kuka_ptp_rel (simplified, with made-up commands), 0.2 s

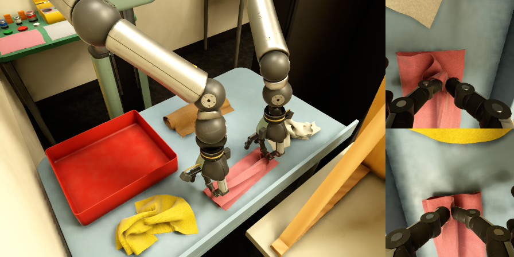R joints 81 0 -126 42 -54 13 -38, 681 -85 47, 13 0 -99, -99 0 -13, 0, tips 0 -9 144, 23 77 145, 0 8 146, -23 78 145. L joints 81 7 -122 45 -53 10 -44, 686 143 45, 13 0 -99, 99 0 13, 0, tips 0 4 145, 23 -77 145, 0 -11 149, -23 -78 145. Torso joints 819. Base. Camera 984 -375 714, -58 41 -70, 60 80 -2

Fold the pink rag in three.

R: PTP_REL {A1 -0.58, A2 0.59, A3 0.35, A4 1.41, A5 -0.23, A6 -0.43, A7 0.39}
R: GRIP(0.6)
L: PTP_REL {A1 -0.32, A2 0.52, A3 0.17, A4 1.32, A5 -0.53, A6 -0.26, A7 0.39}
